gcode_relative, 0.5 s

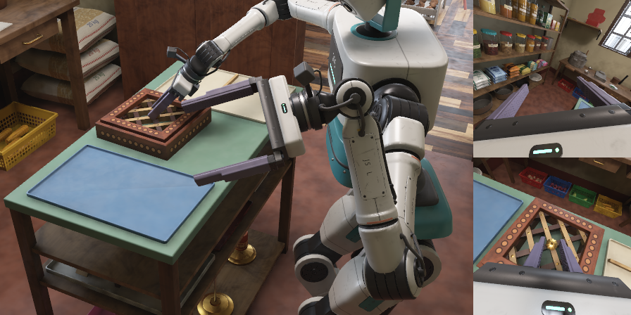R 615 -313 65, 64 -8 -76, -11 -99 1, 38. L 425 425 440, 95 8 -29, 20 -88 44, 128. Base. Camera 349 1237 967, 1 -82 -57, -100 -2 1

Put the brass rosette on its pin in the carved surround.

T1 G91 G1 X-19.2 Y-12.9 Z53.4
